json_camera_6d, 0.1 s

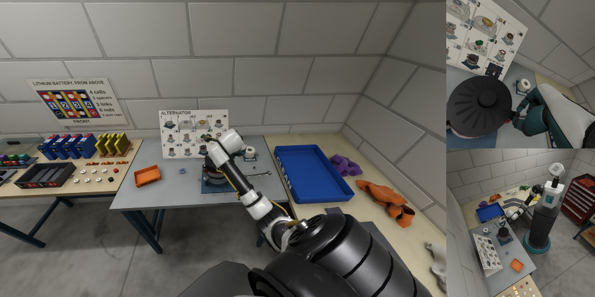R 47 50 771, -1 74 67, 32 -63 71, 5, tips 15 32 125, 16 60 126, 7 43 73, -10 40 65, -21 39 59. Base. Head -37 41. Camera 733, 0 -75 -66
{"arm": {"position": [0.047, 0.050, 0.771], "rotation": [-0.946, -0.223, 0.234, 0.323, -0.631, 0.705], "gripper": 0.005, "thumb": [0.015, 0.032, 0.125], "index": [0.016, 0.060, 0.126], "middle": [0.007, 0.043, 0.073], "ring": [-0.010, 0.040, 0.065], "little": [-0.021, 0.039, 0.059]}, "base": [0.000, 0.000, 0.000], "head": [-0.647, 0.722]}

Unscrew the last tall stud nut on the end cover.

{"arm": {"position": [0.046, 0.051, 0.771], "rotation": [-0.884, -0.309, 0.350, 0.467, -0.586, 0.663], "gripper": 0.004, "thumb": [0.015, 0.030, 0.124], "index": [0.016, 0.053, 0.126], "middle": [0.007, 0.044, 0.074], "ring": [-0.010, 0.040, 0.066], "little": [-0.021, 0.039, 0.060]}, "base": [0.000, 0.000, 0.000], "head": [-0.647, 0.721]}
